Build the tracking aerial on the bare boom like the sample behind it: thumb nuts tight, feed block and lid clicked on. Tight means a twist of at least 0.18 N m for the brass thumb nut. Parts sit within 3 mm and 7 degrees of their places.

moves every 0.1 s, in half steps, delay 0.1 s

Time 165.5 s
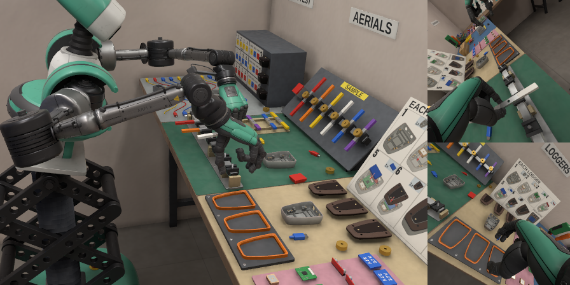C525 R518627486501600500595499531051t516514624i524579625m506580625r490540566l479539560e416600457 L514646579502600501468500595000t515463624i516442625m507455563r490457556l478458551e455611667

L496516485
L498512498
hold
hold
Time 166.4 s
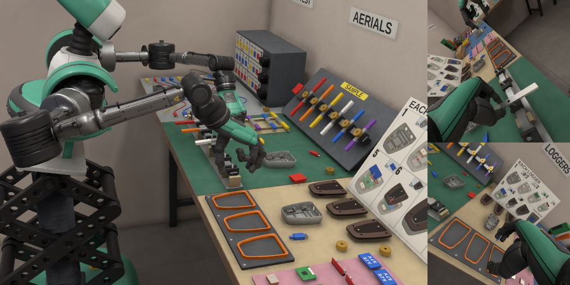C525 R518627486501600500595499531051t516514624i524579625m506580625r490540566l479539560e416600457 L513649575501600499471501596000t515463624i516442625m507455563r490457556l478458551e456613664

L500506500
L500506500
L500506500
L500506500
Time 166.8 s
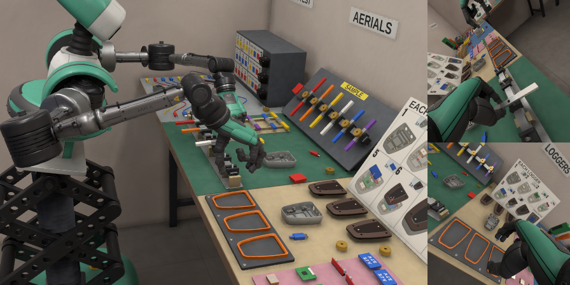C525 R518627486501600500595499531051t516514624i524579625m506580625r490540566l479539560e416600457 L513650576501600499469502595000t515463624i516442625m507455563r490457556l478458551e456614665

L500506500
L500506500
L500508500
L500510500
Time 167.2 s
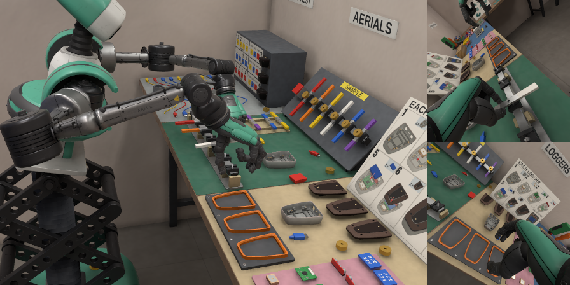C525 R518627486501600500595499531051t516514624i524579625m506580625r490540566l479539560e416600457 L513652576501600498469502595000t515463624i516442625m507455563r490457556l478458551e456615665

L498510502
L498510502e499498504
L500508500
L500504500
